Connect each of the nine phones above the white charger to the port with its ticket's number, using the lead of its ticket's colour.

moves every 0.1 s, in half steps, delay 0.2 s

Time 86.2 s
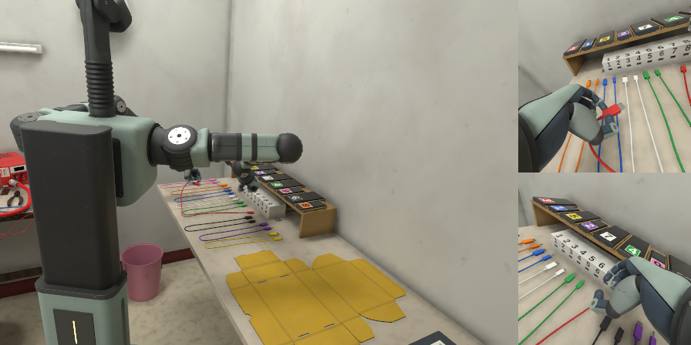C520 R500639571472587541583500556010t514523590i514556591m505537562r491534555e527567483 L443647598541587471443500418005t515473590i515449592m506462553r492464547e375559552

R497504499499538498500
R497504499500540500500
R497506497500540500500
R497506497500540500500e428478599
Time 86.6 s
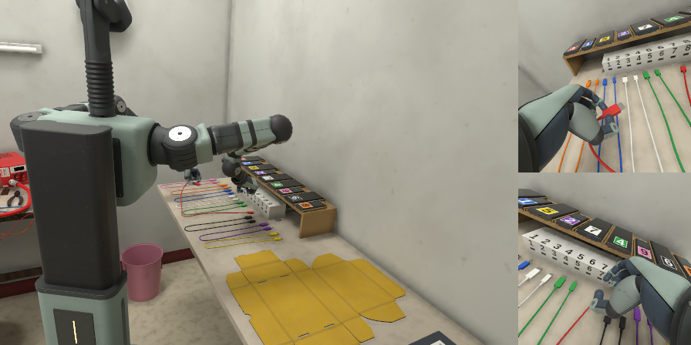C520 R500641571485587547595500531010t514523590i514556591m505537562r491534555e520558503 L443647598541587471443500418005t515473590i515449592m506462553r492464547e375559552

R497504499500540500500e417472592
R497502499499540498500e417474577
R497504497499540498500e421480563
R497506497500540500500e425486551
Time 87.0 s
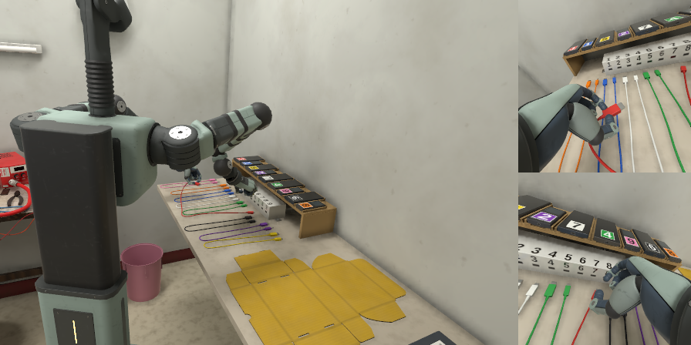C520 R499642572499587550600500503010t514523590i514556591m505537562r491534555e505553525 L443647599541587471443500418005t515473590i515449592m506462553r492464547e375559552

R497504499502538499500e428490543
R497504499500538500500e432490535
R495506498500538500500e436494530
R496504499500538500500e439500526
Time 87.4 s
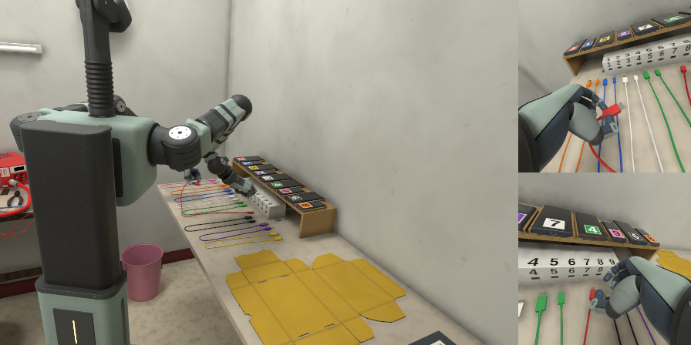C520 R499644571513586548596500474010t514523590i514556591m505537562r491534555e489549537 L443647599541587471443500418005t515473590i515449592m506462553r492464547e375559552

R497506499500538500500e442504523
R497506499499538498500e446506520
R496504499499538498500e453514517
R496504499500538500500e461516514
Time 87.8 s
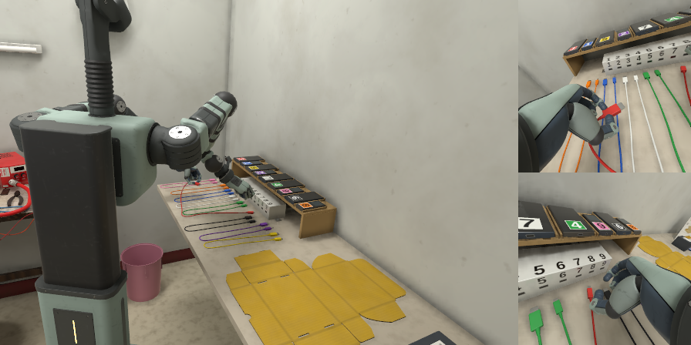C520 R499646571527586543585500447010t514523590i514556591m505537562r491534555e475548542 L443647598541587471443500418005t515473590i515449592m506462553r492464547e375559552

R497506499500536500500e466520512
R497506499500536500500
R497506499500538500500e478528510
R498504501500536500500
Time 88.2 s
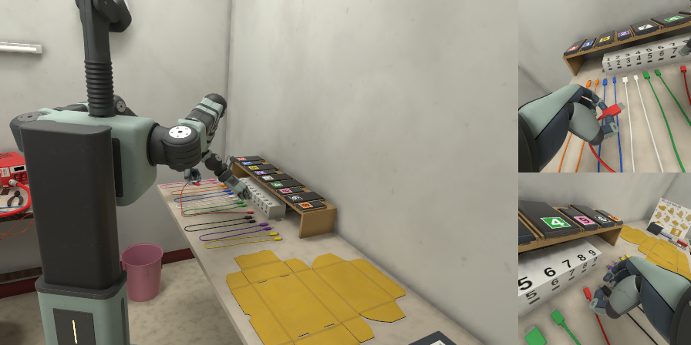C520 R499647572538586533566500425010t514523590i514556591m505537562r491534555e466551545 L443647598541587471443500418005t515473590i515449592m506462553r492464547e375559552

R497502499500520500500e477520508
R497500497500506500500
hold
R499496498
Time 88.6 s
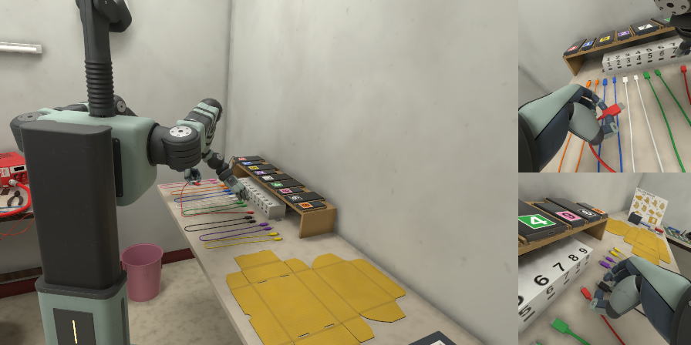C520 R499648572543587525550500413010t514523590i514556591m505537562r491534555e462555547 L443647599541587471443500418005t515473590i515449592m506462553r492464547e375559552

hold
R499500498500510500500
R497504499500526500500
R498506501499534498500e475538507
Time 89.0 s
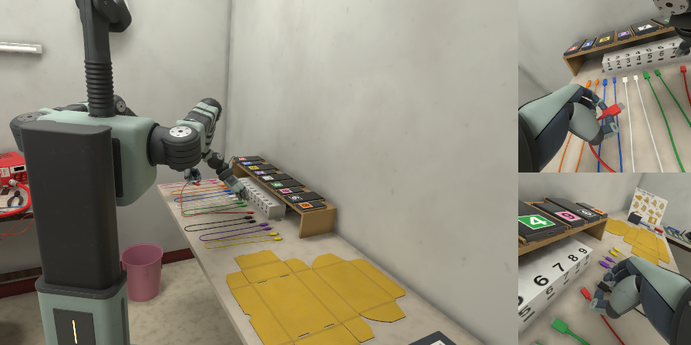C520 R499648572543587524549500413010t514523590i514556591m505537562r491534555e462555547 L443647598541587471443500418005t515473590i515449592m506462553r492464547e375559552

R498504501501538497500
R498508501502534499500e477546506
R499518498500528500500e481552505
R499524498500518500500e482552504
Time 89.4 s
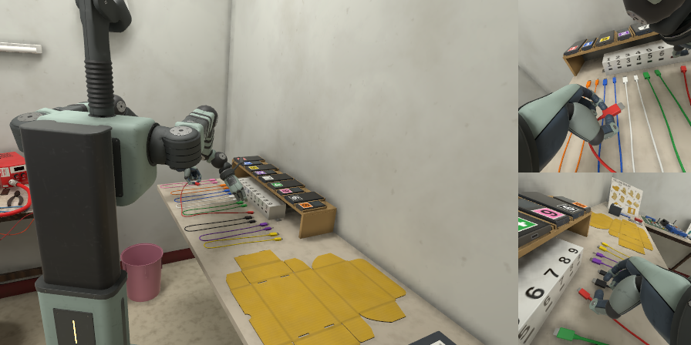C520 R499650572549586513525500403010t514523590i514556591m505537562r491534555e459562548 L443647599541587471443500418005t515473590i515449592m506462553r492464547e375559552

R499530496
R497522497
R499508496
hold
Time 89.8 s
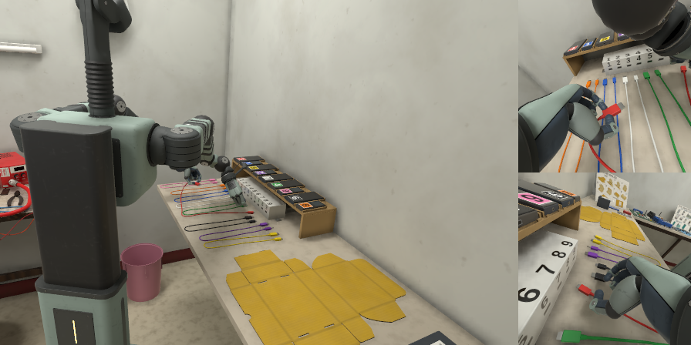C520 R499656572549587507514500401010t514523590i514556591m505537562r491534555e456571549 L443647599541587471443500418005t515473590i515449592m506462553r492464547e375559552

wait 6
Rt500498500i500502500
R501500497
R506504498500502500500
R508506497
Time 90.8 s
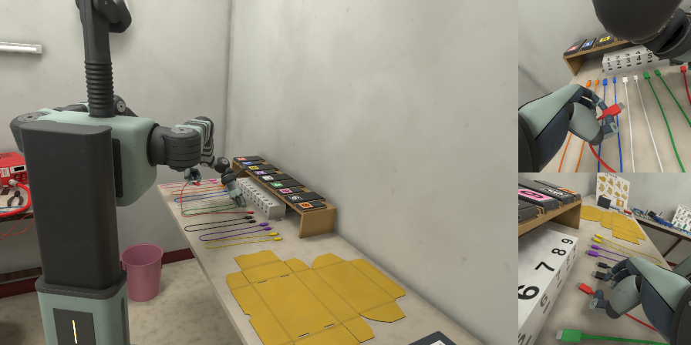C520 R499656572550587507514500401011t514523590i514556591m505537562r491534555e456572549 L443647598541587471443500418005t515473590i515449592m506462553r492464547e375559552

R506504498
R506504498
R506506498
R506506498
